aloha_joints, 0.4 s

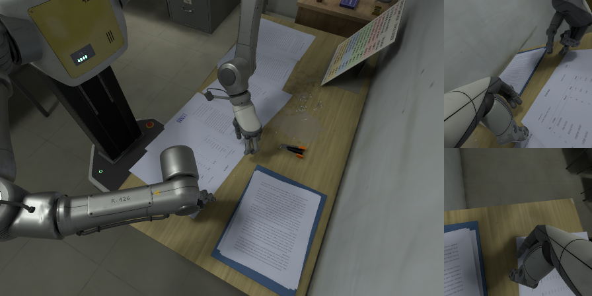R joints 68 48 -71 85 -98 79 -1, 642 -140 43, 40 49 -77, -50 -59 -63, 14, tips 15 29 134, 17 71 135, 7 47 81, -11 44 71. L joints 109 40 -146 109 -6 -24 145, 622 93 51, 1 -2 -100, -89 45 -2, 48, tips 13 -19 134, 25 -83 135, 7 -83 135, -11 -44 72. Torso joints 639. Base. Camera 828 -323 761, -30 43 -85, 82 57 0
[1.901, 0.705, -2.556, 1.910, -0.102, -0.426, 2.538, 0.46, 0.013, -0.019, 0.134, 0.025, -0.083, 0.135, 0.007, -0.083, 0.135, -0.011, -0.044, 0.072, 1.182, 0.844, -1.244, 1.484, -1.712, 1.381, -0.010, 0.13, 0.015, 0.029, 0.134, 0.017, 0.071, 0.135, 0.007, 0.047, 0.081, -0.011, 0.044, 0.071, 0.639, 0.000, 0.000, 0.000]

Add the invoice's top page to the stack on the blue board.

[1.838, 0.672, -2.476, 2.109, 0.225, -0.780, 2.453, 0.46, 0.013, -0.019, 0.134, 0.025, -0.082, 0.135, 0.007, -0.083, 0.135, -0.011, -0.044, 0.072, 1.153, 0.913, -1.249, 1.526, -1.696, 1.349, -0.332, 0.13, 0.015, 0.029, 0.134, 0.016, 0.071, 0.135, 0.007, 0.047, 0.080, -0.011, 0.044, 0.071, 0.639, 0.000, 0.000, 0.000]
